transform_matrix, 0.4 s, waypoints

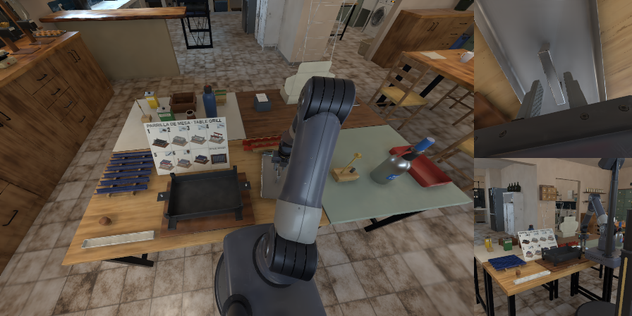R 461 -151 82, 0 0 -100, -27 -96 0, 34. Base. Head -8 52. Camera 16 143 793, 61 -9 -79, -14 -99 0
matrix: 0.962 -0.271 0.001 0.461 -0.271 -0.962 -0.002 -0.151 0.001 0.001 -1.000 0.082; gripper: 0.034
base: 0.000 0.000 0.000
head: -0.139 0.908

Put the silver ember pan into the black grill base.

matrix: 0.962 -0.272 0.003 0.461 -0.272 -0.962 -0.001 -0.151 0.003 0.000 -1.000 0.060
base: 0.000 0.000 -0.001
head: -0.139 0.910
